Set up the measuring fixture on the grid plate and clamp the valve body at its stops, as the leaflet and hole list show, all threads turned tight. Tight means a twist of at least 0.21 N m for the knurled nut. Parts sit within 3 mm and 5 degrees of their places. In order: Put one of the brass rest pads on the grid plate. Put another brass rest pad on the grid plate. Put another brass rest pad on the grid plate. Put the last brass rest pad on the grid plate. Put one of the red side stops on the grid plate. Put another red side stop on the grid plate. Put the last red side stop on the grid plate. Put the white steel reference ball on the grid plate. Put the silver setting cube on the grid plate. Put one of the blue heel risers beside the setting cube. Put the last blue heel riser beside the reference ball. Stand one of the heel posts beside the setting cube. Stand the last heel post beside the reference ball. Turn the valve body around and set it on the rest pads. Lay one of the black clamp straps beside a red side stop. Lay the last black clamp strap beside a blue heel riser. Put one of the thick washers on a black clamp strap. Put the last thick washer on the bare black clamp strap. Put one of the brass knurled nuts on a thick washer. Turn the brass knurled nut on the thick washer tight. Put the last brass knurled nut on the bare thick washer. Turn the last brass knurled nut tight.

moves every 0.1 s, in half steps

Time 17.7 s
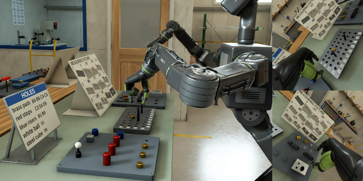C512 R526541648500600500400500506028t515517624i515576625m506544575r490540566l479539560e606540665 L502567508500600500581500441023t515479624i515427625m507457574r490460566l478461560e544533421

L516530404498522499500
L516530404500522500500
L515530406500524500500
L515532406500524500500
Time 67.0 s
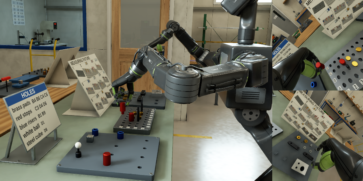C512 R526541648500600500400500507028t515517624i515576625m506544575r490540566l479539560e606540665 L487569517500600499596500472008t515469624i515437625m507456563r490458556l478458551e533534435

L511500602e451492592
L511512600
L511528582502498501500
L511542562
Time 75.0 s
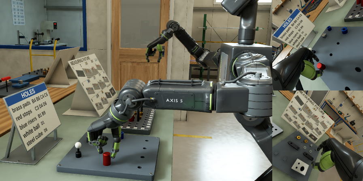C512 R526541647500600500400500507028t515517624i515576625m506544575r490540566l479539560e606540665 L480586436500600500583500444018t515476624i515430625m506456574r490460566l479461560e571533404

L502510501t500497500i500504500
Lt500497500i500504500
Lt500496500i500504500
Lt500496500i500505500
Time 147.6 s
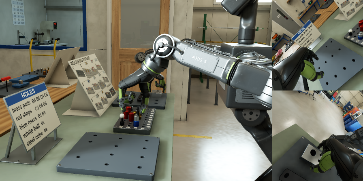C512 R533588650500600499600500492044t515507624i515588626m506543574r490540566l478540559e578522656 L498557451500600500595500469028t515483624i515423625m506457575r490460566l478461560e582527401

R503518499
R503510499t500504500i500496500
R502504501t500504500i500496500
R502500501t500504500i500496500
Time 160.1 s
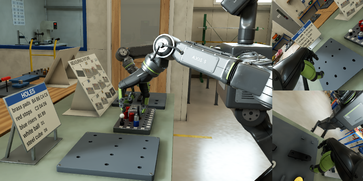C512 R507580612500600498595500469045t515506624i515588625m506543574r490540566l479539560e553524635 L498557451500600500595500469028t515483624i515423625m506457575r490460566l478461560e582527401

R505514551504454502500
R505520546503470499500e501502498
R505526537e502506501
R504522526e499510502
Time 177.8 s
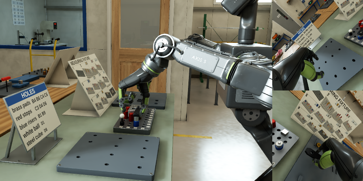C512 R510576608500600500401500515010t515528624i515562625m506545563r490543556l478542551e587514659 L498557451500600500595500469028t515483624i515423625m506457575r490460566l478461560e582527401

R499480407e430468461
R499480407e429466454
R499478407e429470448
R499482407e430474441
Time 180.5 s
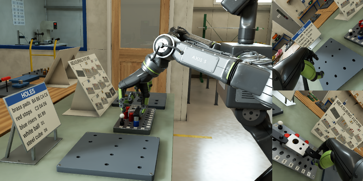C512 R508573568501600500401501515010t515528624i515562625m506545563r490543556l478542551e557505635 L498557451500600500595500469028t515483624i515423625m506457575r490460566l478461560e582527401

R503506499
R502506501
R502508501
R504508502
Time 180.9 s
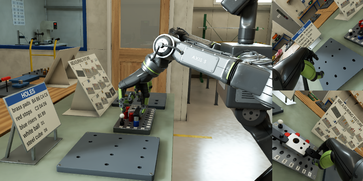C512 R508576568501600500401501515010t515528624i515562625m506545563r490543556l478542551e556506635 L498557451500600500595500469028t515483624i515423625m506457575r490460566l478461560e582527401

R504508502
R502508501
R502508501
R502508501
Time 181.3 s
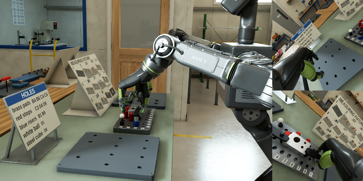C512 R508578568501600500401501515010t515528624i515562625m506545563r490543556l478542551e556507635 L498557451500600500595500469028t515483624i515423625m506457575r490460566l478461560e582527401

R504508502
R503508503
R503508503
R502508501
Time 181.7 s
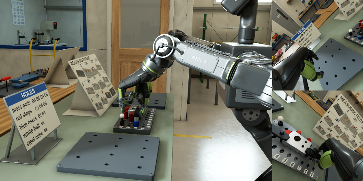C512 R509581568501600500401500515010t515528624i515562625m506545563r490543556l478542551e555509635 L498557451500600500595500469028t515483624i515423625m506457575r490460566l478461560e582527401

R502508501
R502504501
hold
R502498501
hold
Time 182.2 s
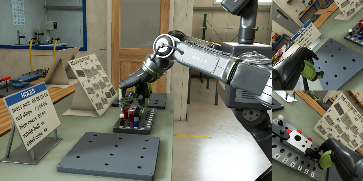C512 R509582568501600500401500515010t515529624i515562625m506545563r490543556l478542551e555510634 L498557451500600500595500469028t515483624i515423625m506457575r490460566l478461560e582527401

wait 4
R503498503t501510497i502490497
R503496503t501500500i500499500
R501492503t500498500i500502500
R502488501t500496500i500504500
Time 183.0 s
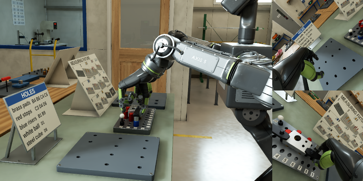C512 R508581568501600500401501515013t516526624i515563626m506545563r490543556l478542551e555509635 L498557451500600500595500469028t515483624i515423625m506457575r490460566l478461560e582527401

R504478502t500493500i500509500m500500502r500499502l500499501
R503470503t500493500m500498506r500500504l501497503
R504460511t500497500m500500506r500499504l500498505
R505454518m500500506r500497504
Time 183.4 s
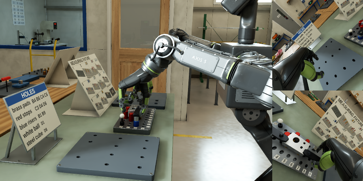C512 R509575569500600500401500515023t515520624i515572626m506544568r490542560l479539554e557507636 L498557451500600500595500469028t515483624i515423625m506457575r490460566l478461560e582527401

R507454523t500501500m500500506r500498504l500500502
R505460522m500499504r500499505l501500502
R504478515m500499503
R503492508l500500502
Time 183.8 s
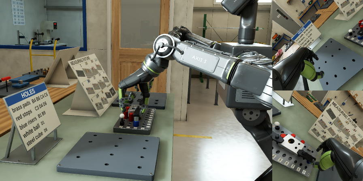C512 R509568573500600500401500515022t515521624i515572626m506544573r490540565l479539557e561504639 L499557451500600500595500469028t515483624i515423625m506457575r490460566l478461560e582527401

Rr500500501l500500502
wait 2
Ri499502500
Rt499493501i499510501
Rt499481502i499521501
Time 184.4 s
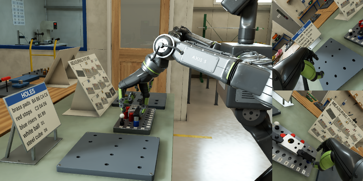C512 R509568573501600500401501515025t515519625i515576626m506543574r490540566l478539559e562504640 L498557451500600500595500469028t515483624i515423625m506457575r490460566l478461560e582527401

Rt500472499i501524499
Rt501475497i501522497
hold
hold
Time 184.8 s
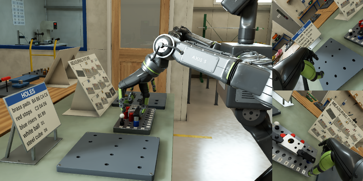C512 R509568573501600500401501515069t515490623i515604624m506543574r490540566l478539559e562504640 L498557451500600500595500469028t515483624i515423625m506457575r490460566l478461560e582527401

hold
hold
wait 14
R500502515t499504501i500496501
R499506530t500516501i500483499e518502519
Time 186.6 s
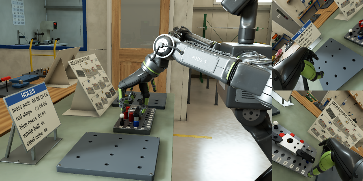C512 R509568575501600500401501515068t515490624i515602625m506543574r490540566l478539559e562504640 L498557451500600500595500469028t515483624i515423625m506457575r490460566l478461560e582527401

R496510551t500516499i500484498
R494510566t500513496i500486492
R491516582500498500500t500510490i501487484
R490518594t500511484i501489486
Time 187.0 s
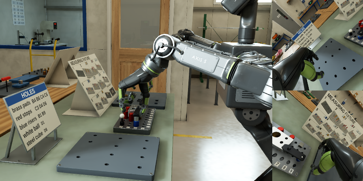C512 R507572590501600500401501514036t516510617i516578612m506543574r490540566l478539559e570508649 L498557451500600500595500469028t515483624i515423625m506457575r490460566l478461560e582527401

R491518597t501511487i501491492e562524546
R489520596t500510492i500498498e558522537
R489518596499498502500t500503498i500496500e556524532
R489520596i500499499
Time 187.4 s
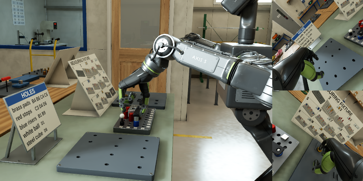C512 R504576608501600500401501513023t516520607i516574608m506543574r490540566l478539559e583513658 L499557451500600500595500469028t515483624i515423625m506457575r490460566l478461560e582527401

R489520596t500503499i501496499m500500499r500500499l500500499
R489522596t500500499i500498500m500500501r499500500l501500500
R489526596500498500500t500504499i500495499m500500498r500500498l501500499
R490532590t500499500i500499500m500500501r500500501l500500501
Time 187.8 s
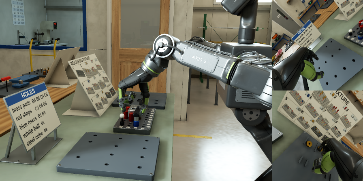C512 R502581629501600499401501512020t516521606i517570607m506543574r490540565l479539559e592519662 L498557451500600500595500469028t515483624i515423625m506457575r490460566l478461560e582527401

R491538582t500503500i500497499m500500499r500500499l500500499e517510506
R493542567t500500501i499503501m500500501r500500501l500500501
R495542544
R498538523
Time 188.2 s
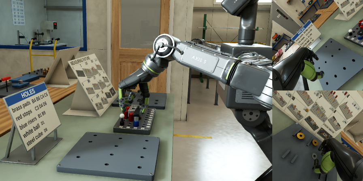C512 R499592644501600499401501512020t516522607i517571608m506543574r490540566l479539559e593521663 L498557451500600500595500469028t515483624i515423625m506457575r490460566l478461560e581528401

R500524509i500501500
hold
R503500499
hold
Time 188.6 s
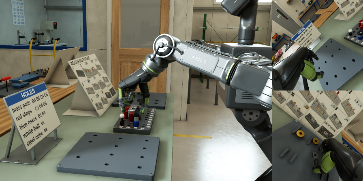C512 R499594644501600500401501512020t516522607i517571607m506543574r490540566l479539559e593522663 L498557451500600500595500469028t515483624i515423625m506457575r490460566l478461560e582528401

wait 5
R501496498
hold
hold
hold
R502502501
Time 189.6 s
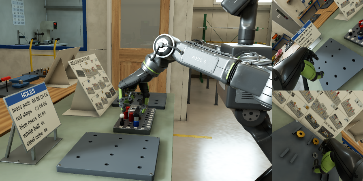C512 R499594644501600500401501512020t516522607i517571607m506543574r490540566l479539559e593522663 L498557451500600500595500469028t515483624i515423625m506457575r490460566l478461560e582528401

R502506501501498503500
R500508500
R500510500
R502510501
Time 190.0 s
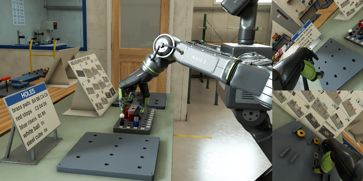C512 R499596644500600500401500511020t516522607i517571607m506543574r490540566l479539559e592523662 L498557451500600500595500469028t515483624i515423625m506457575r490460566l478461560e582528401

R502510501
R503508499
R503508499
R503508499
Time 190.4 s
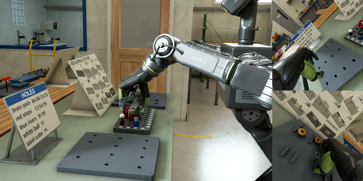C512 R499598644499600500401499511020t516522606i517571607m506543574r490540566l479539559e592524662 L498557451500600500595500469028t515483624i515423625m506457575r490460566l478461560e582528401

R502498501t501500500
hold
hold
hold
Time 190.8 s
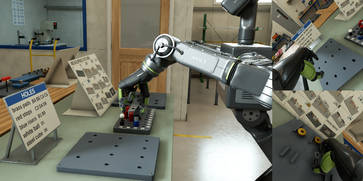C512 R499598644500600500401500511020t517522606i517571607m506543574r490540566l479539559e592524662 L498557451500600500595500469028t515483624i515423625m506457575r490460566l478461560e581528401

hold
hold
Rt500505500i500495500
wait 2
R503500499i500495500
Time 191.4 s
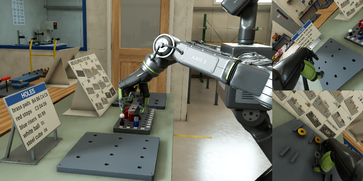C512 R499598644500600500401500511013t517527606i517567607m506543574r490540566l479539559e592524662 L498557451500600500595500469028t515483624i515423625m506457575r490460566l478461560e581528401

Rt500501500
R502500501t501502500i501495500
Rt501503500i501495500
Rt500500499i500499500
R503502499t500503499i500498499m500500498r500500498l500500499
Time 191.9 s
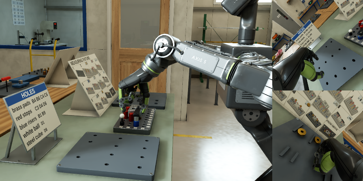C512 R499598644499600500401499511010t517528606i518562608m506543574r490540566l479539559e592524662 L498557451500600500595500469028t515483624i515423625m506457575r490460566l478461560e581528401

Rm500500497r500500497l501500497
R502500501t500504499i500496499m500500497r500500497
R502500501m500500497r500500497l501500497
Rm500500497l500501498
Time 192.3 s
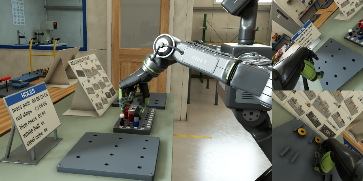C512 R499598644499600500401499511009t517529606i518563608m506543570r490540562l479539556e592524662 L499557451500600500595500469028t515483624i515423625m506457575r490460566l478461560e581528401

Rr500501498
hold
R502498501
R502492501
R502484496
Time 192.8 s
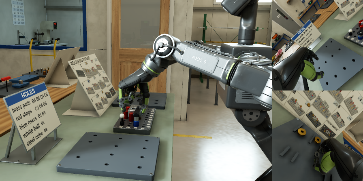C512 R499597644500600500401500511009t517529606i518563608m506543568r490541561l479540555e592524662 L498557451500600500595500469028t515483624i515423625m506457575r490460566l478461560e581528401

R503474479i501494497m500501498r500501498l500501499
R504466458t500505498i501493497l500501498
R503464431i501492497m500500497r500501497
R503468411
